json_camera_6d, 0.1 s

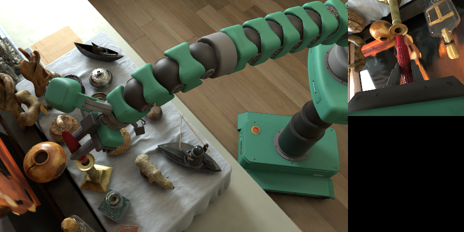R -230 76 758, -75 57 34, 42 81 -41, 26. Camera 956, 1 -45 -89
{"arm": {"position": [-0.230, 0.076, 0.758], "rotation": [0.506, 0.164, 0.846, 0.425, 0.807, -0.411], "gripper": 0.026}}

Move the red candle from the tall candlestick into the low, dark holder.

{"arm": {"position": [-0.230, 0.049, 0.771], "rotation": [0.515, 0.183, 0.837, 0.401, 0.812, -0.424], "gripper": 0.016}}
